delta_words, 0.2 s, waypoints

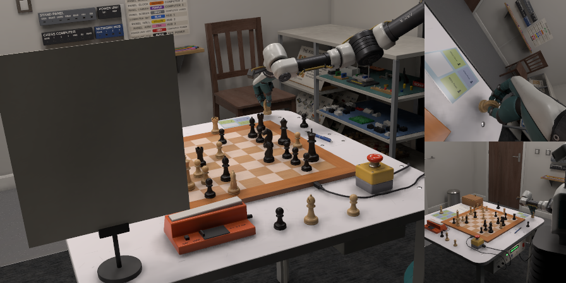R 165 533 1911, 21 97 13, -52 0 85, 7, tips 16 34 125, 24 58 126, 7 54 126, -10 40 61, -21 40 55. Base. Camera 591, -2 33 94, 100 7 0

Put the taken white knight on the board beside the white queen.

R up 7 tipaway 0 close 7t500509497i499496498m499495498r500501497l500500499 B500500500
